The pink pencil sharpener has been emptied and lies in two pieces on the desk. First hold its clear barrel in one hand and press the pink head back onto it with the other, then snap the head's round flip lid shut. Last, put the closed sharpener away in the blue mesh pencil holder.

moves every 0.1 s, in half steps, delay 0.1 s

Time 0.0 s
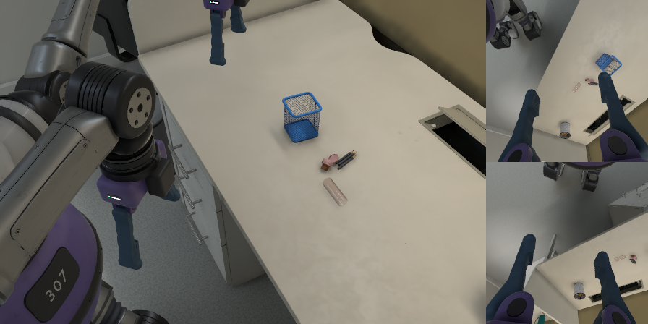C545 R460635352500600500532500595100e423593282 L484634458500600500533500595100e420599502

hold
L502502501
L508506506496500499500
L519516518491502498500
L531528528488504496500e503538518
L543542535484504492500e505550522
L552558540481506492500e511566524
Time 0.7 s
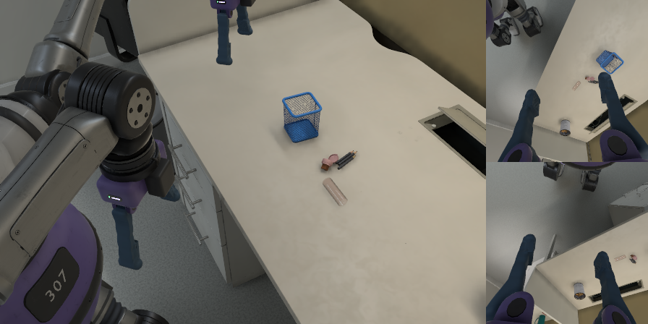C545 R460635352500600500532500595100e423593282 L488637462502600494534505594100e421604505

L561576539481510492500
L570592531482512490500e531588515
L574608519483516489500e536596509
L577620503486522489500e547598499
L578626483490526490500e555594486
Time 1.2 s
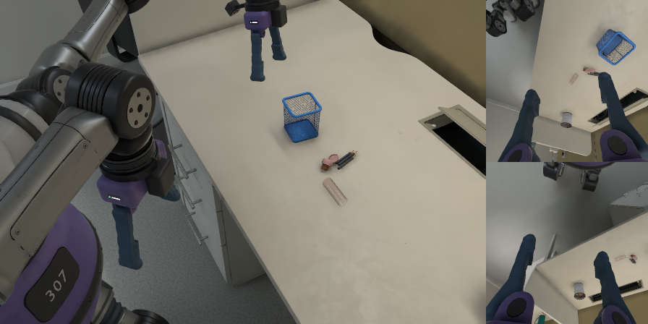C545 R460635352500600500532500595100e423593282 L505660471508596475545519587100e427627510

L577630462496530489500e561586475
L571626444500534487500e566576463
L567610431504538485500e567560456
L560598423507538485500e566548451
L553580422510536485500e560540448
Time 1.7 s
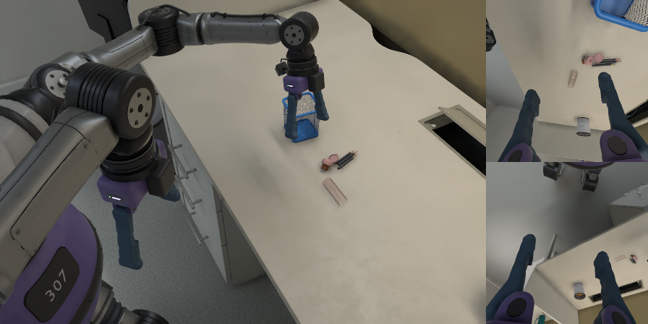C545 R460635352500600500533500595100e423593282 L524691462508594468568518571100e445650502

L547564427511534486500e554528449
L536548437510530488500e544520456
L528534450509524489500e529512467
L518522465508516491500e520506478
L510508482502508494500e512502489
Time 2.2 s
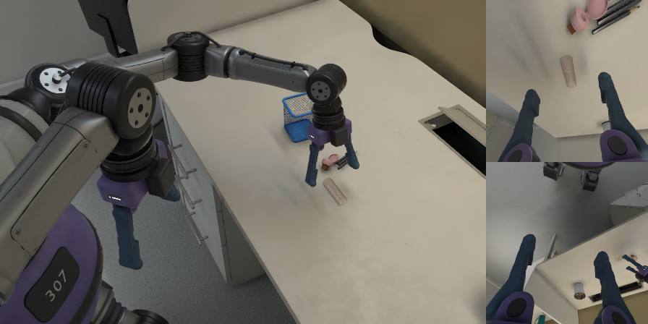C545 R460635352500600500532500595100e423593282 L537710442509596473589504545100e459658489

L502502494501504498500
hold
hold
L500500500498500499462
hold
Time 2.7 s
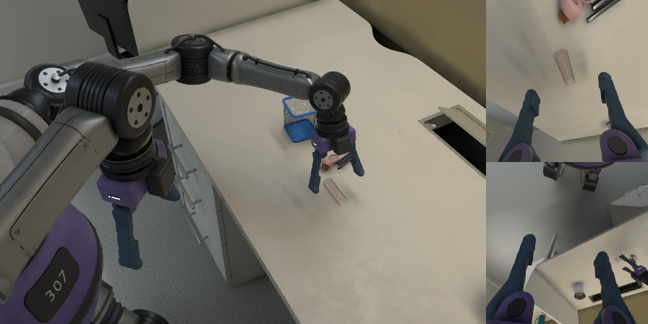C545 R460635352500600500533500595100e423593282 L539712439511596475592500540100e461658487

hold
hold
hold
hold
hold
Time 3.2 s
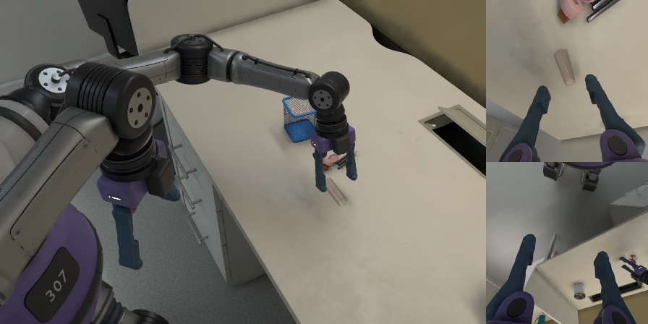C545 R460635352500600500532500595100e423593282 L539712439511596474592500540062e460658487

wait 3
L503514497500500500482
L506528492
L507542488
L507548488
L506536489
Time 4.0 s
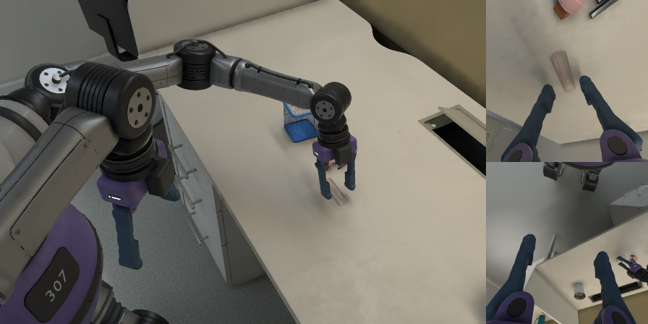C545 R460635352500600500532500595100e423593282 L540719437511596474592500540044e461661485

L502520494
L500510497
hold
hold
L500500500500500500460
L500500500500500500460
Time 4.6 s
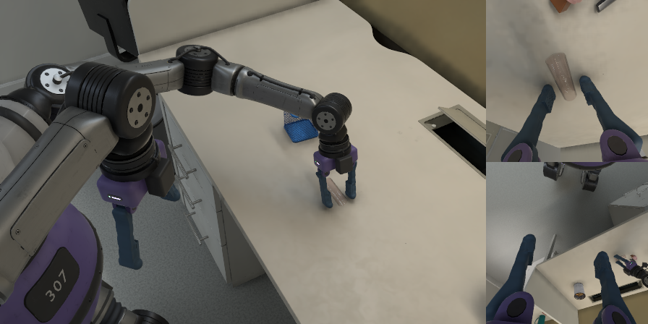C545 R460635352500600500532500595100e423593282 L541723435511596474592500540044e462663483

L500500500500500500460
L500500500500500500462
hold
hold
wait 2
R506506508504502498460 L500486500500498500500
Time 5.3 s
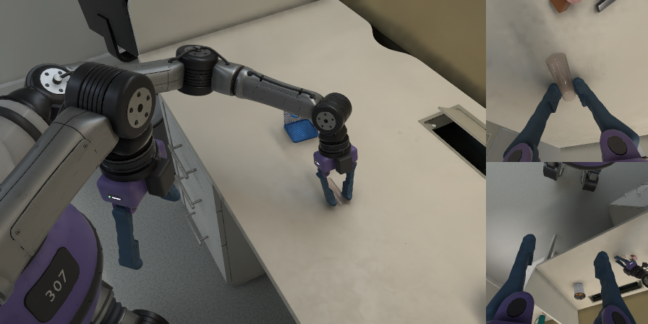C545 R460635352500600500533500595100e423593282 L541723435511596474592500540023e462663483

R515516520511502496460 L498472499500496500500
R523528535519504492460 L494458498501486506500
R533536545527506489460 L487450494500474510500
R538540552533506488473 L479450488500460516500
R541542554536506488500 L471456484499448520500
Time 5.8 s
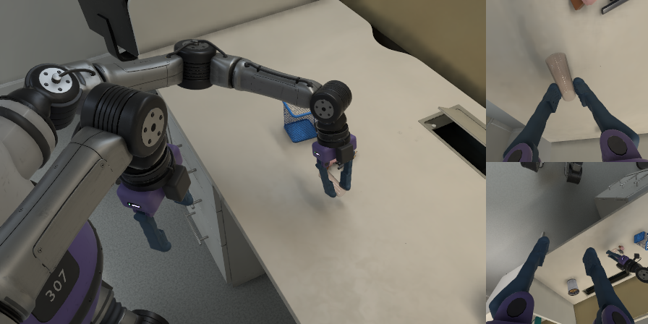C545 R466642360506598516536482592060e426598281 L539713435510597476584504553023e462660485

R543544555536508488500 L470458483500442523500
R541544557533508488500e516542493 L467460483500442523500e504482501
R541544557536506488500e517542495 L465462482502440523500
R541542557536506488500e518554494 L464464481504440521500
R541542554537506489500e520560498 L464466478505440519500
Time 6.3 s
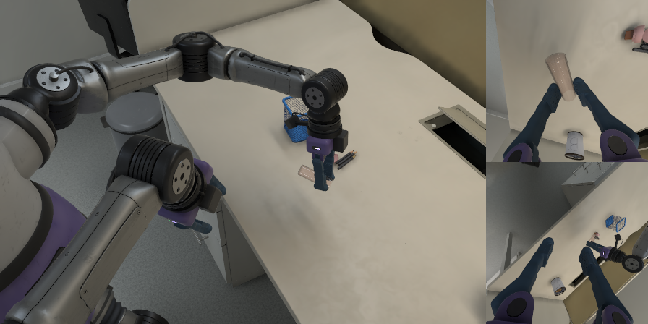C545 R477653375517588544538453580046e431611279 L530703430503598480546516587023e462656486

R540542556536506491500e517562498 L462468480505438519500
R541542554536506491500 L461466478505438519500
R543542555537506489500 L461466478506440518500
R541542554536506491500 L462468480509440518500
R541542554536506491500 L462468480509438518500
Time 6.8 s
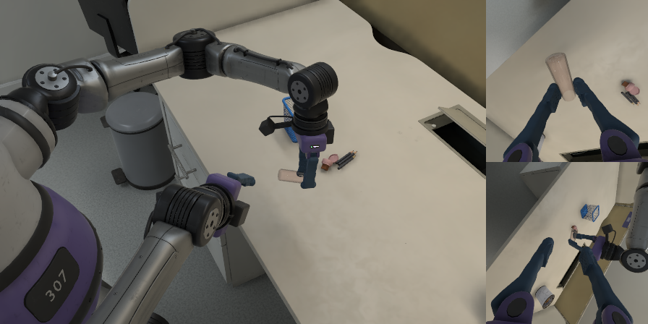C545 R489666392528564571536424554046e436629281 L519693424496599486481513597023e463654485

R541540551534506489500 L462470480507440516500
R536536547532504492500 L465472482509446515500
R528528536525502495500 L474478487507460511500
R519520524517502495500 L484486492505474507500
R514514521 L491494495502488504500
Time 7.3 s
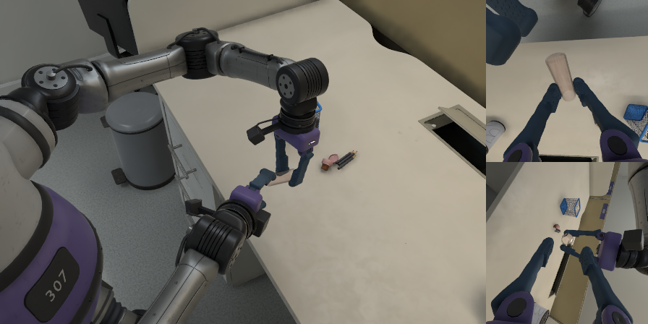C545 R498675404533541585533410530046e439649288 L510685419490599490437501577023e465653483

R513512526
R515514535
R517518539 L502500501500500500500
R512516530
R507508516 L500500500
